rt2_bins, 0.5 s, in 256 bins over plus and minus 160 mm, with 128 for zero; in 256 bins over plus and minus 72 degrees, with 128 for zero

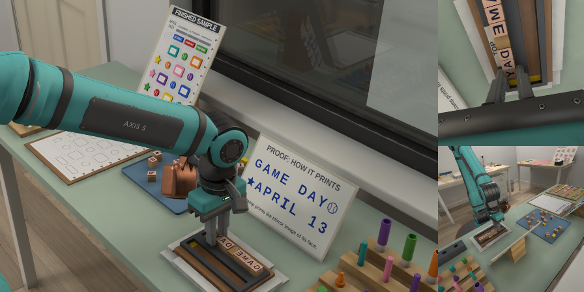R 432 -190 783, 0 0 -100, -96 29 0, 19. Camera -314 -647 1536, 72 44 -53, 53 -85 2

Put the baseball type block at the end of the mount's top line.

0 128 128 133 128 128 128 177
